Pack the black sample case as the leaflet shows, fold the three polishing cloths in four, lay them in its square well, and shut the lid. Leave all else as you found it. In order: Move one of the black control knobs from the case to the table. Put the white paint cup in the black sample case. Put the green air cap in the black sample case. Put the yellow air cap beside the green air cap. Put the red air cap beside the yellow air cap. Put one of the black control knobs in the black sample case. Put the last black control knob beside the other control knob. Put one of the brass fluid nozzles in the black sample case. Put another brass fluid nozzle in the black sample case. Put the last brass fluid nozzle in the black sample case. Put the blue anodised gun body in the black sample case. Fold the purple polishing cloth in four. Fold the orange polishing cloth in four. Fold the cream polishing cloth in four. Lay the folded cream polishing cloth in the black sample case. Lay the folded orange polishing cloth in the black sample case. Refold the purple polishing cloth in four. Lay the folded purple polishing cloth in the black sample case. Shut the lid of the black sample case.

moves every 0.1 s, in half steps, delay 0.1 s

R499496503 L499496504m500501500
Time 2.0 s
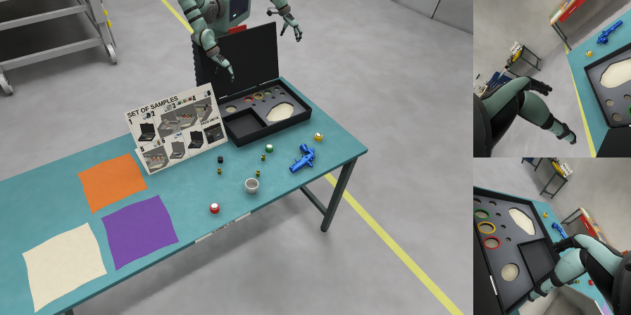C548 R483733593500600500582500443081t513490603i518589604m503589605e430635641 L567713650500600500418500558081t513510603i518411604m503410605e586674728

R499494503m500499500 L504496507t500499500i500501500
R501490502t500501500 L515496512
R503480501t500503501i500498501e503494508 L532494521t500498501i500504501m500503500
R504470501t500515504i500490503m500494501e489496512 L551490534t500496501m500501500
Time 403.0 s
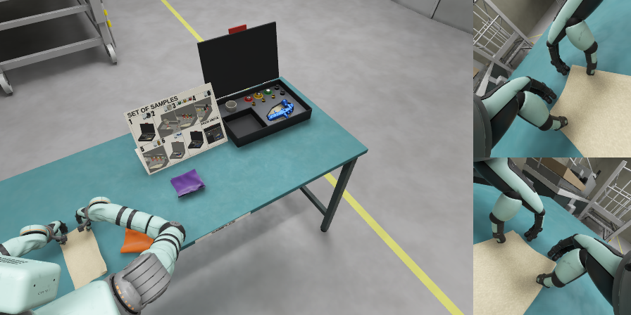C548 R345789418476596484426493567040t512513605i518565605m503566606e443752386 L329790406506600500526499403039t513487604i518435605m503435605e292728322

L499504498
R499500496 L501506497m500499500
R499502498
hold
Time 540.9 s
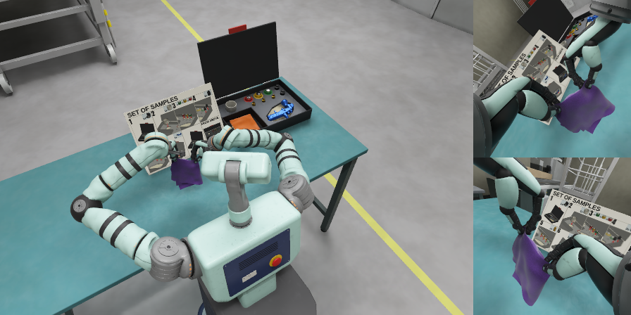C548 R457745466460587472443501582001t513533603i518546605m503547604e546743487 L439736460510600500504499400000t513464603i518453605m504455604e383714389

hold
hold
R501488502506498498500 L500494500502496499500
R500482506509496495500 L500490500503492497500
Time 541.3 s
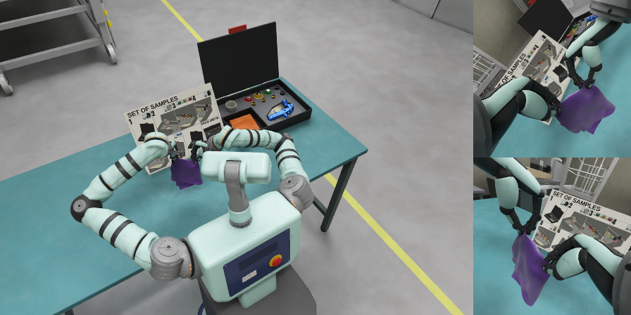C548 R457744466460587472443500582001t513533603i518546605m503547604e546743487 L439736460510600500505499400000t513464603i518453605m504455604e383714389

R498480507510496492500e486482503 L500490500505490496500
R498480507511494490500e484480503 L500490500505490496500
R498480507511494490500e486478503 L498490501505490496500
R498480507512494492500 L498492501503490497500
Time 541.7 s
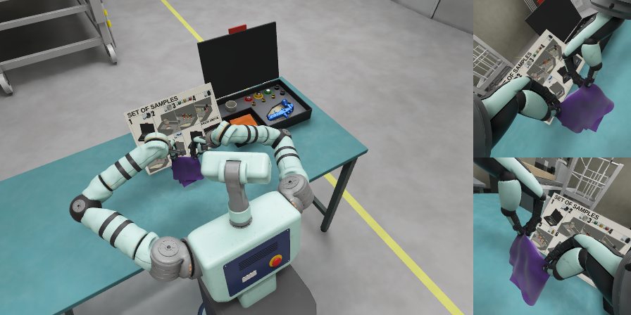C548 R456741468466591477440498580001t513533603i518546605m503547604e544739488 L439735461512599503511502401000t513464603i518453605m504455604e383714388

R498478507512494492500 L500492500503490497500
R500478506512494492500 L500492500505490496500
R500480506510494492500 L500490500505490496500
R498482507510494491500 L500492500503490497500
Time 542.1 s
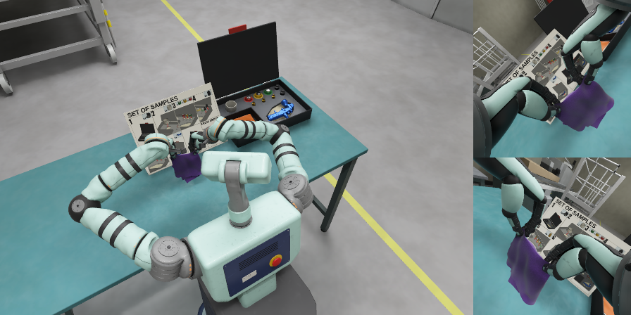C548 R456737470474595485436494576001t513533603i518546605m503547604e542733488 L438733461515599508520505402000t513464603i518454605m504455604e382713388

R498482507510496492500 L501492502504490499500
R499484504509496495500 L501492502504492499500
R501488502507498496500
R502492499503498497500 L501496497502496499500
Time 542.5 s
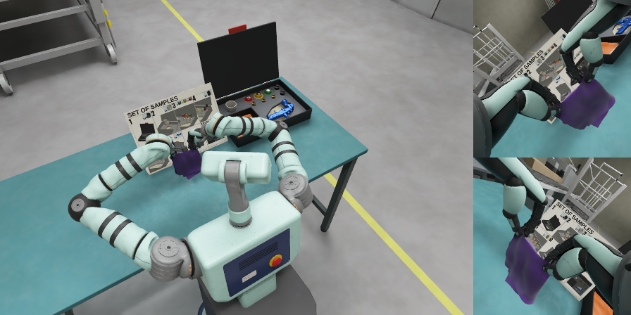C548 R456734472480597491433493574001t513533603i518546605m503547604e540728488 L438732462516598512526507404000t513464603i518454605m504455604e383711388

R502494499
L501496497500500500500
hold
hold
hold
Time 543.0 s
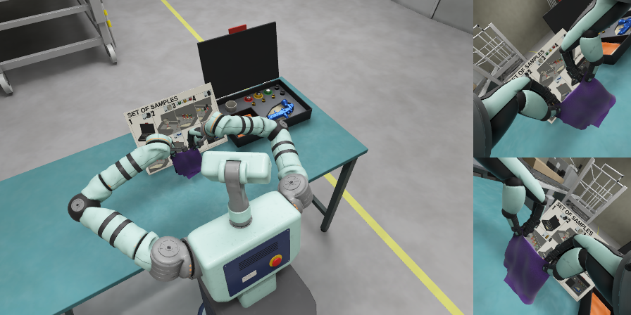C548 R456733473481598491432493573001t513533603i518546605m503547604e539727488 L438732462516598512528508404000t513464603i518454605m504455604e383711387

hold
R500498494502502499500 L501498497500502500500
R498502482500512500500 L495502491500512500500
R494508468497522499500 L489508485497522499500
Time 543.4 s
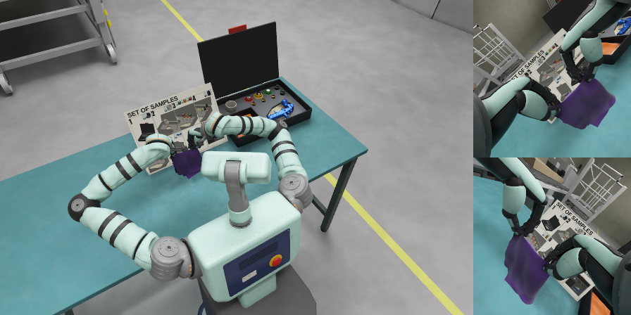C548 R456733472481598491432493573001t513533603i518546605m503547604e539727488 L438732462516598512527508404000t513464603i518454605m504455604e383711387

R492510463497526499500t500506498i499495498m501498499 L485510482497526499500e485538482
R494508462497528499500t501508497i499493497m501497499 L485510482497526499500
R494508462497528499500t501510497i499492497e468462492 L488512483497528499500t501494498i499506498
R494510464497526499500t501512496i500491497m500496499e464460487 L489512485498528501500t501495498
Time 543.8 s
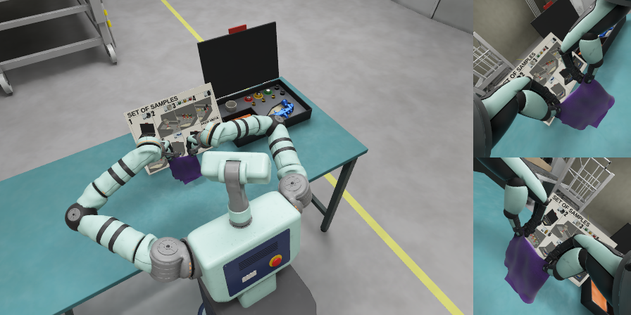C548 R454736465480598494448495585001t513534603i517546605m504547604e535718487 L435735459518598507509506401000t513464603i518454605m504455604e379718383

R494510464497526499500t502513495i500490496e465454484 L489512485498526501500i500505498
R494510464500528500500t502515494i499488495m500495498 L491510484497526499500
R494512464498526501500 L491512484497526499500
R492514465497526499500i499488495m500494498e466446473 L493516485497526499500
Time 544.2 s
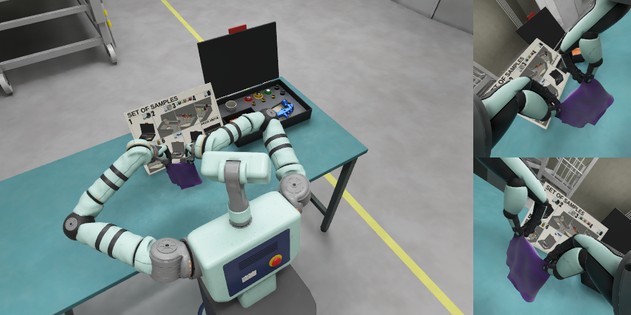C548 R453739458480598496464496593000t513534603i518546605m504547605e526707483 L433737456519598502490504401000t513465603i518454605m504455604e377724378

R492516465497526499500e467406450 L494518487498528501500
R492516465497526499500t502515494e475362420 L494516487498528501500
R492516465496526501500t502516493e473352387 L495516485496526501500t501494498i499506498
R494514468496528501500e470376371 L495518485496526501500t501492497i499507497m500502499
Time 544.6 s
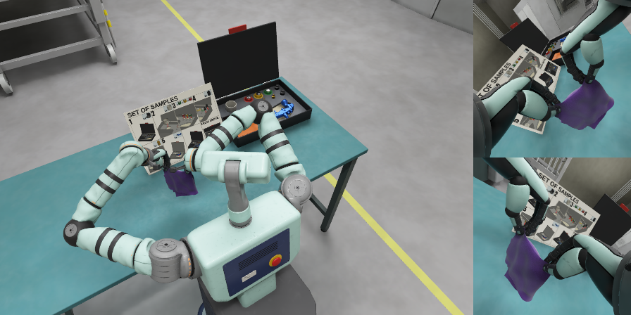C548 R450744450480598500486498599000t513534603i517546605m503546605e519685471 L430742452520598496467503406000t513464603i518454605m504455604e376729376

R494510475498528501500e467412376 L497516491498526501500t501490496i499508497m500503499
R497512484498526501500e468448397 L498518501498526501500t501488496i499509497
R503516503496516501500e484480451 L504518513496516501500t502486494i499510496m500504498
R511518520494504502500e499500496 L510520524494504502500t502485493i499511495
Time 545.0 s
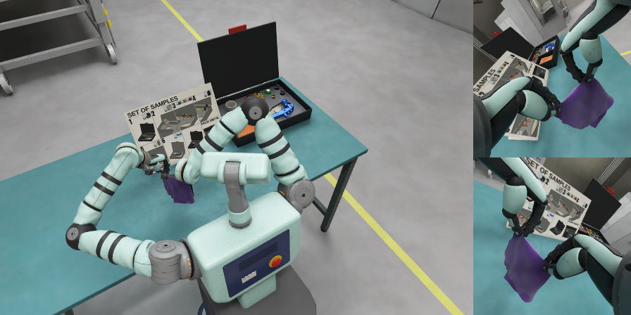C548 R448748445479598502505499600000t512534603i517546605m503546605e512664444 L429746450518598491451501413000t513464603i518454605m503456604e377734377

R516520530t502511496i500491497m500496498 L515520533t502487495i499510496
R517520532496500501500t501506498i500494498m500498499 L518520534497500503500t501489496i499509497m501503499
R514522529496500501500 L514522531497500503500t502487495i499510496
R511524528 L511524528t502485494i499512495m500504498
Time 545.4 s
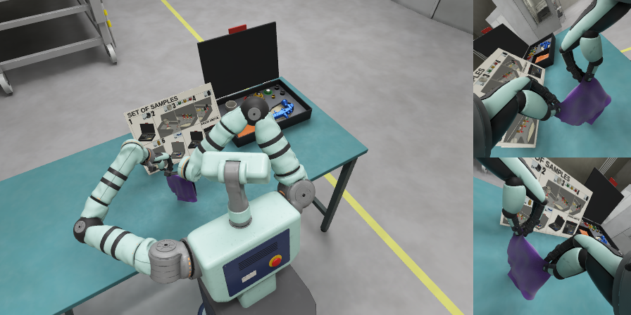C548 R450753450478598499510503599000t513534604i518546606m503546605e513665446 L431752457516598486446497416000t513464603i517454605m503456604e380736384

R511526528498500501500 L511526526498498501500t502487495i500511496m500504498
R513524527496500501500 L513526525t502489495i500509496
R513526527 L513526527498500501500t501494498i500506498m500502499
R513528527499500503500 L513528527499500503500
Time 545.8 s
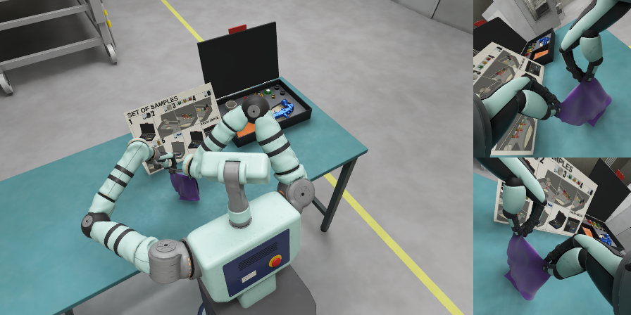C548 R452759457478597497510506599000t513534604i518546605m503547605e515668452 L433758463516597484447495415000t513464604i518454605m503456605e383739389

R513528527497500503500 L513532527499500503500t501492497i500507497
R513530527 L513532527498500501500t501490496i500509497m501503499
R513532527498500501500 L513532527498500501500t501492497i500507497
R511532526498500501500 L513534525499500503500t501490496i499508497
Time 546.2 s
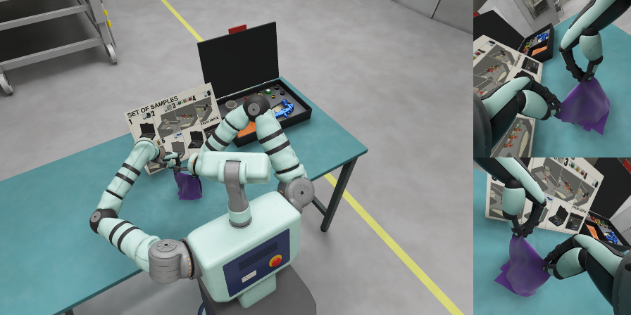C548 R454766462476597495510507599000t513534604i518546605m503547605e516673458 L435765469515597482447493416000t513464604i518454605m503456605e387742395

R511532526498500501500 L511532526499500503500t501488495i498509496m500504498
R513532527496500501500e511538539 L511530526498498501500t501486495i498511496
R513528525e513538538 L513530525498500501500t501488495i499510496
R510526524 L512528523499500503500t502486494i500511495
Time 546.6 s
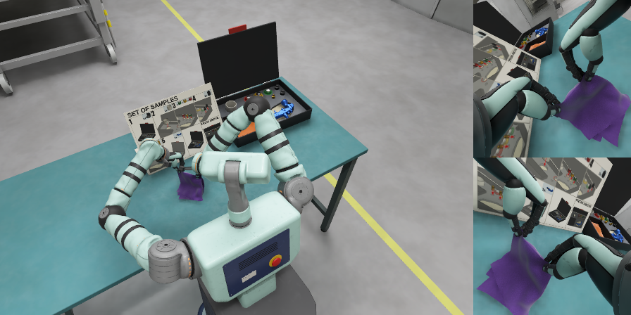C548 R457774469476597493509510599000t513534604i518546605m503547605e517679465 L437774476515597480447491416000t512464604i517454605m504456605e392746400

R510524524 L509526522t502484493i500512495m500505498
R511524522499500503500 L509526522t502486494i499511495
R509524522 L509524522500500500500t502484493i498512495
R509522522 L509524522m501505497
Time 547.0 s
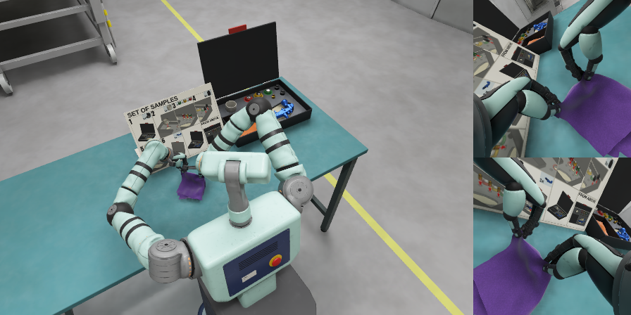C548 R459780474476597492509511599000t513534604i518546605m503547605e519685470 L439780481514597479447489416000t513464604i519454605m503456605e397749404

R509520520 L509520520i499513495
R508516518 L508516516501500502500
R509512514 L509512514t502486494i500511495m500504498
R506508513500500500500 L508508510t501492497i499507497m500502499
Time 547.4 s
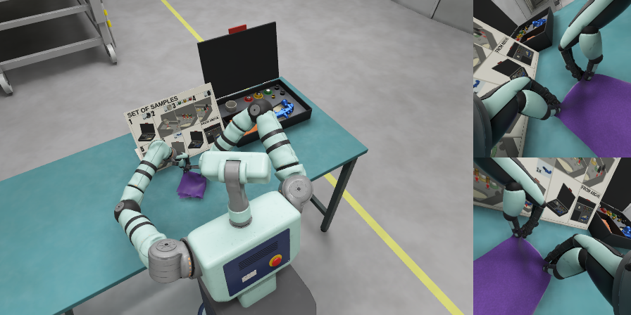C548 R460786480475596491509511599000t513534604i518546605m503547605e520689474 L441785486514597478447489416000t512464604i517455605m504456605e402750408

R505506509 L504506507t501493498i499506498
R503504503 L502502506i499506498
hold
R502496499 L501498497
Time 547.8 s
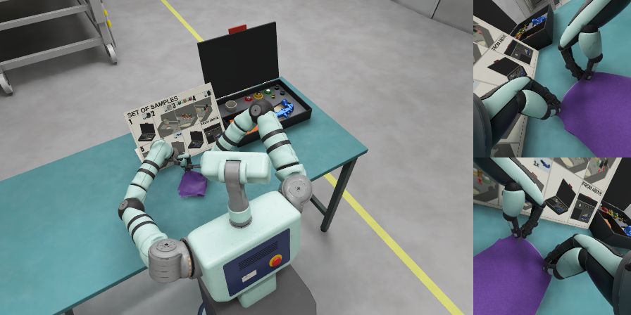C548 R461788482475596491509512599000t513534604i518546605m503547605e521691475 L442788489514597478447488416000t513464604i518454606m504456605e404751410

hold
L501496497
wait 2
Rt501504499i500496498m500499499 L501496497t501496498i499504498m500501499
R499496498t500499500i500500499m500501499 L501494497t500501500i499501499m500499500
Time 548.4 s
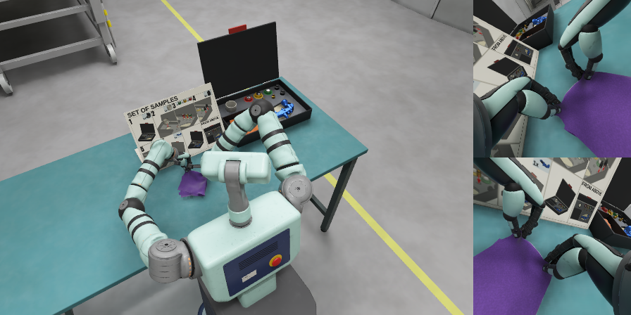C548 R462788483475596491509511599000t513534604i518546605m503547605e521691475 L442788489514597478447489416000t513464604i518454606m504456605e404751410

R499492498t500491501i500508500m500507500 L501492497t500510500i500494499m500492500
R501490497t500495500i500504500m500503500 L501490497t500505501i500498500m500497501
R501484497t500491500i500508500m500507500 L501484497t500509500i500493500m500493500
R501480497t500497500i500502500m500502500 L501478497t500504500i500497500m500497500
